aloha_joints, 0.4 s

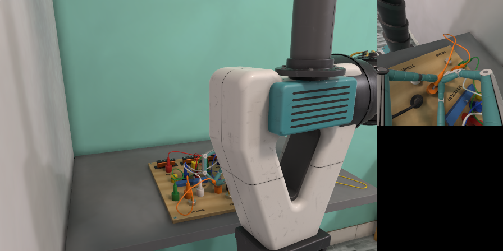R joints 92 60 -110 118 129 -51 12, 402 -87 32, -28 68 -67, 92 38 0, 5, tips 0 -13 165, 5 5 165, -4 5 165. Torso joints 335. Base. Camera -316 320 516, 86 -40 -31, -43 -90 -1
[1.613, 1.049, -1.918, 2.060, 2.252, -0.889, 0.212, 0.03, 0.000, -0.013, 0.165, 0.005, 0.005, 0.165, -0.004, 0.005, 0.165, 0.335, 0.000, 0.000, 0.000]

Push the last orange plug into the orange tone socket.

[1.635, 1.055, -1.928, 2.069, 2.220, -0.901, 0.242, 0.01, 0.000, 0.001, 0.157, -0.010, -0.006, 0.155, 0.008, -0.005, 0.156, 0.335, 0.000, 0.000, 0.000]
